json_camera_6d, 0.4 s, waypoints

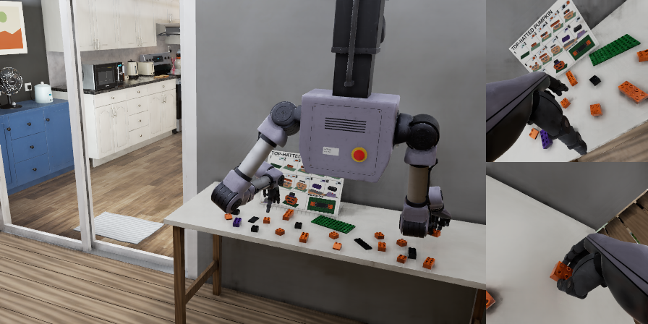R 836 301 1954, -3 95 31, 74 -19 65, 25, tips 15 27 124, 22 67 125, 5 67 125, -12 42 56, -27 39 52. L 131 195 2004, -2 95 30, -37 27 -89, 96, tips 15 12 123, 26 -105 124, 5 -106 125, -16 -106 122, -40 -102 103. Base. Camera 929, 2 -95 -30
{"right": {"position": [0.836, 0.301, 1.954], "rotation": [-0.673, -0.246, 0.698, 0.739, -0.191, 0.646], "gripper": 0.025, "thumb": [0.015, 0.027, 0.124], "index": [0.022, 0.067, 0.125], "middle": [0.005, 0.067, 0.125], "ring": [-0.012, 0.042, 0.056], "little": [-0.027, 0.039, 0.052]}, "left": {"position": [0.131, 0.195, 2.004], "rotation": [0.929, 0.132, -0.347, -0.370, 0.269, -0.889], "gripper": 0.096, "thumb": [0.015, 0.012, 0.123], "index": [0.026, -0.105, 0.124], "middle": [0.005, -0.106, 0.125], "ring": [-0.016, -0.106, 0.122], "little": [-0.040, -0.102, 0.103]}, "base": [0.000, 0.000, 0.000]}

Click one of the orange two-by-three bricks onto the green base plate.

{"right": {"position": [0.836, 0.301, 1.945], "rotation": [-0.632, -0.247, 0.734, 0.774, -0.177, 0.607], "gripper": 0.011, "thumb": [0.019, 0.059, 0.111], "index": [0.020, 0.048, 0.119], "middle": [0.005, 0.051, 0.118], "ring": [-0.011, 0.041, 0.057], "little": [-0.027, 0.039, 0.052]}, "left": {"position": [0.132, 0.195, 2.005], "rotation": [0.929, 0.132, -0.346, -0.370, 0.269, -0.889], "gripper": 0.096, "thumb": [0.015, 0.012, 0.123], "index": [0.026, -0.105, 0.124], "middle": [0.005, -0.106, 0.125], "ring": [-0.016, -0.106, 0.122], "little": [-0.040, -0.102, 0.103]}, "base": [0.000, 0.000, 0.000]}
